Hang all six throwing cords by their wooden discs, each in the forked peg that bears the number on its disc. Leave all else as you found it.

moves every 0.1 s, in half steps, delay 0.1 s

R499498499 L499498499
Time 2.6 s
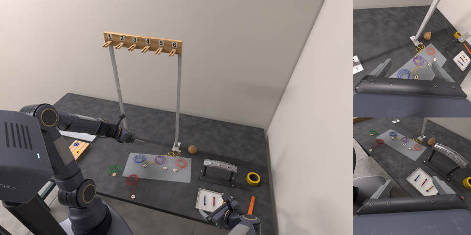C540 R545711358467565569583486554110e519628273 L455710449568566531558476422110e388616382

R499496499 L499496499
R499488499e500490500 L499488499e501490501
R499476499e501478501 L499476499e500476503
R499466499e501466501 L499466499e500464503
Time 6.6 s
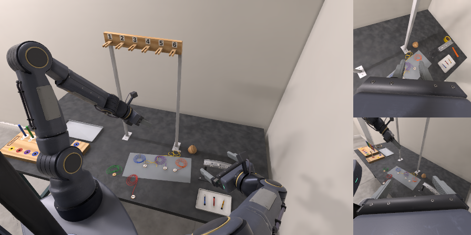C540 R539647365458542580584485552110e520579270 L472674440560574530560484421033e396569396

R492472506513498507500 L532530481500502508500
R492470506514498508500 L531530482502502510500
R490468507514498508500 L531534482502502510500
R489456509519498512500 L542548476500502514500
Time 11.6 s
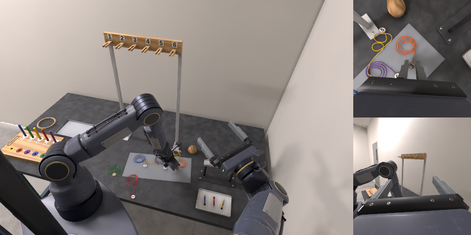C540 R534613368449483585586484548110e522581266 L507738426532592522556500417019e476609393

L493404502500498500500
L493398502500494500500
L492394503500492500500
L490390505500490500500
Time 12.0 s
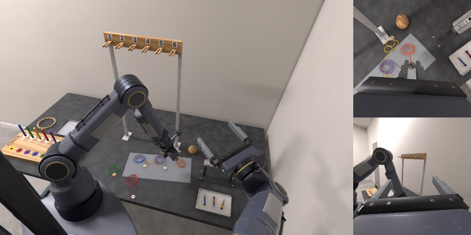C540 R534613368449483585586484548110e522581266 L506716427532592524559500419019e461591394

L487390505500488500500
L486390506500486500500e415436494
L485392507501486499500
L482390508501486499500
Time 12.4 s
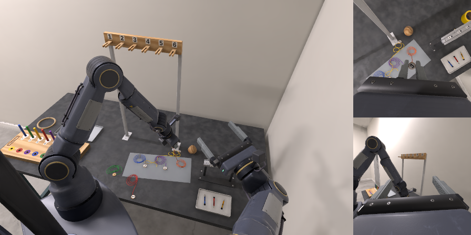C540 R534613368449483585586484548110e522581266 L503693428530591527567500425019e442576393

L479392508500486500500
L476390511500484500500
L475396509500484500500
L473396508501482499500
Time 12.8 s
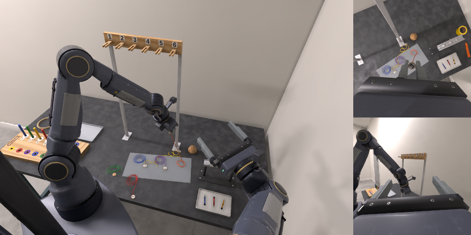C540 R534613368449483585586484548110e522581266 L499670430527591530574500433019e425568390

L469392509503482500500
L465392508501482501500
L463396507500482500500
L459396505501482499500
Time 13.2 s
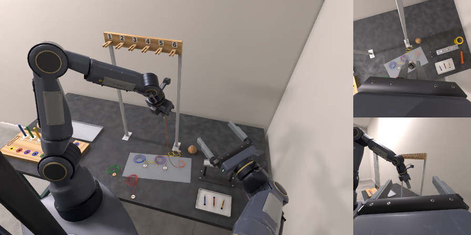C540 R534613368449483585586484548110e522581266 L492647432523591535583500444019e410565386

L456398508501484499500
L452398513500484500500
L452400518501484501500
L453406524501484501500
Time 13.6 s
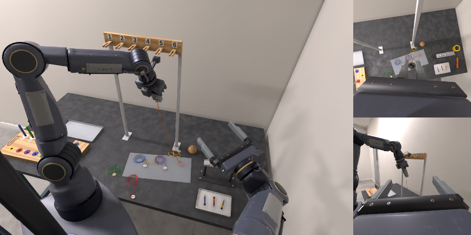C540 R534613368449483585586484548110e522581266 L482626435520591538589500454019e398564384

L450408530503484500500
L447410535501486499500
L446410540500488500500
L442414541501488501500
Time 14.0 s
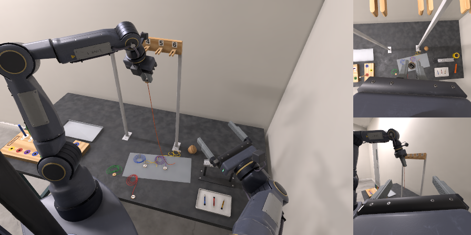C540 R534613368449483585586484548110e522581266 L471606442516590540593500463019e393565383

L440418543501488501500
L439424538503490500500
L444434533503494500500
L451446528500496500500
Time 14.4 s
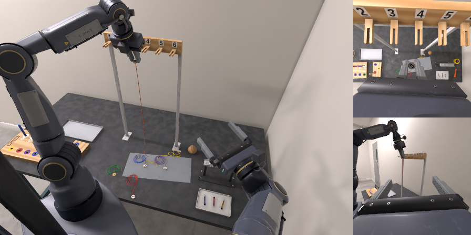C540 R534613368449483585586484548110e522581266 L459590450513590542595500470019e392565383

L460456522
L469468515
L478478509
L487488505
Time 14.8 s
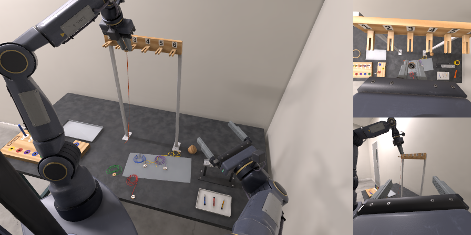C540 R534613368449483585586484548110e522581266 L453583454513590542596500470019e393565383

hold
hold
hold
hold
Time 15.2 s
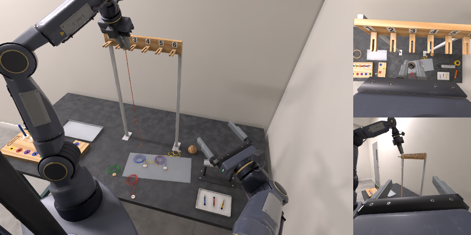C540 R534613368449483585586484548110e522581266 L452582455513590542596500470019e393565384

hold
hold
hold
hold
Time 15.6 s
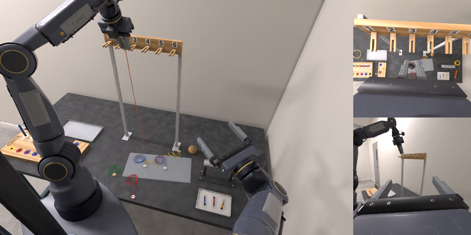C540 R534613368449483585586484548110e522581266 L452582455513590542596500470019e393565384

hold
hold
hold
hold
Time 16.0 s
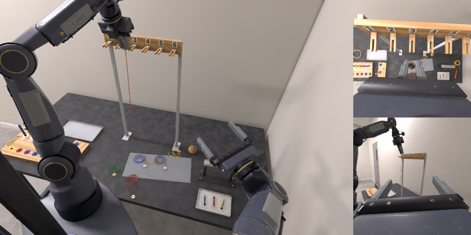C540 R534613368449483585586484548110e522581266 L452582455513590542596500470019e393565384

hold
hold
hold
hold
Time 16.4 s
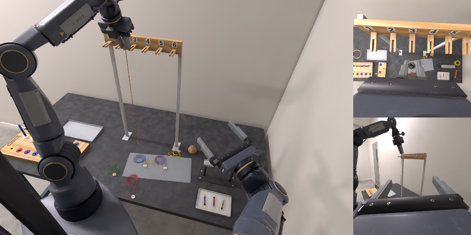C540 R534613368449483585586484548110e522581266 L452582455513590542596500470019e393565384

hold
hold
hold
hold
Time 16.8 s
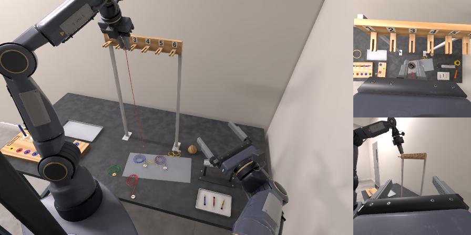C540 R534613368449483585586484548110e522581266 L452582455513590542596500470019e393565384

hold
hold
L500504511
L503508523
